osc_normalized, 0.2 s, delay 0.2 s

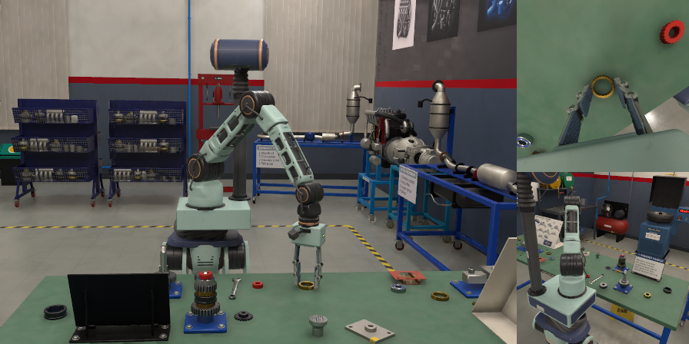R 422 319 24, 0 0 -100, -50 -87 0, 50. Base. Camera 2015 1 628, -98 10 -16, 10 100 2

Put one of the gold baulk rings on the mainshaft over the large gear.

[0.002, 0.002, 0.181, 0.000, 0.000, 0.000, 0.40, 0.000, 0.000, 0.000]
